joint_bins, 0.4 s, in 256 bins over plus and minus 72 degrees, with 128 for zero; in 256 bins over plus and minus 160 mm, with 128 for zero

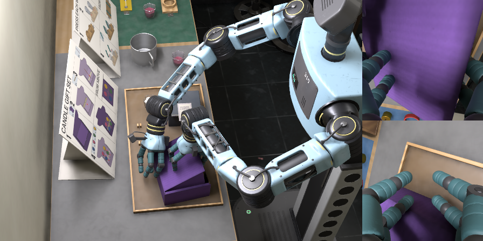R joints 60 16 -81 59 -92 41 -74, 588 35 76, 23 60 -77, 33 -79 -52, 24, tips 19 -20 131, 19 20 131, -19 20 131, -19 -20 131. L joints 70 22 -88 93 67 -84 80, 460 35 116, 8 1 -100, -99 -14 -8, 76, tips 18 46 131, 19 -47 131, -19 -47 131, -19 45 131. Torso joints 794. Base. Camera 658 1068 1663, -10 -61 -79, -99 13 2

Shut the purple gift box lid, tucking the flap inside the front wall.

128 129 128 129 127 128 130 55 128 128 128 128 128 128 128 128 128 128 128 128 127 130 126 137 121 128 136 145 128 128 128 128 129 128 128 128 129 128 128 128 128 128 128 128
